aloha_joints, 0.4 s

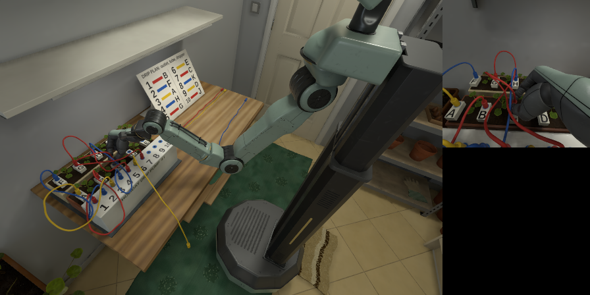R joints -31 26 104 -8 -83 54, 665 354 941, 13 50 -85, 97 -26 0, 0, tips 19 42 149, 23 68 150, 8 54 76, -13 52 67. Torso joints 570. Base. Camera 79 674 1613, 27 -64 -72, -88 -46 9
[-0.533, 0.460, 1.808, -0.137, -1.457, 0.939, 0.00, 0.019, 0.042, 0.149, 0.023, 0.068, 0.150, 0.008, 0.054, 0.076, -0.013, 0.052, 0.067, 0.570, 0.000, 0.000, 0.000]

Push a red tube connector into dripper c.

[-0.532, 0.460, 1.798, -0.136, -1.455, 0.940, 0.00, 0.021, 0.061, 0.142, 0.025, 0.049, 0.143, 0.008, 0.054, 0.076, -0.013, 0.052, 0.067, 0.569, 0.000, 0.000, 0.000]
